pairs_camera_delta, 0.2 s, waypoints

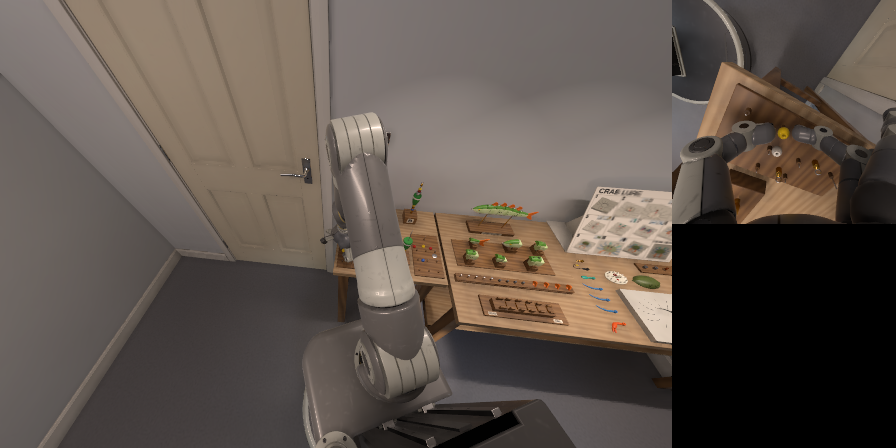R 34 124 1009, 0 62 78, -35 -73 58, 19, tips 0 -22 158, 30 124 157, 0 20 160, -30 124 157. Camera 871, 0 -64 -77

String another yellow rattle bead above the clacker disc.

position x=+0 y=+0 z=+0 grip=-10 thumb thumb_x=+0 thumb_y=+6 thumb_z=+0 index index_x=+0 index_y=+0 index_z=+0 middle middle_x=+0 middle_y=-5 middle_z=+0 ring ring_x=+0 ring_y=+0 ring_z=+0
